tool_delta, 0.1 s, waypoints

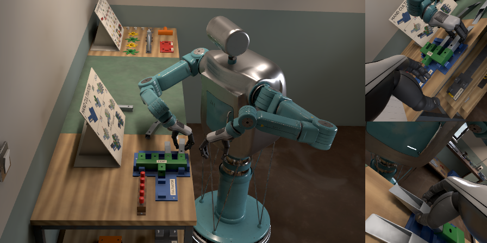R 50 1091 1651, 1 100 3, 100 0 0, 20, tips 15 28 124, 24 63 125, 6 63 125. L 171 995 1449, 0 100 0, 98 0 -19, 47, tips 15 -15 124, 24 -78 125, 7 -78 125. Base. Camera 1137, 2 50 86, 100 -5 0

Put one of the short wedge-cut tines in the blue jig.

R493496505500494493486t501517495i499493498m499490496 L500500500500500500499t500500500i500500500m500500500 B500501500
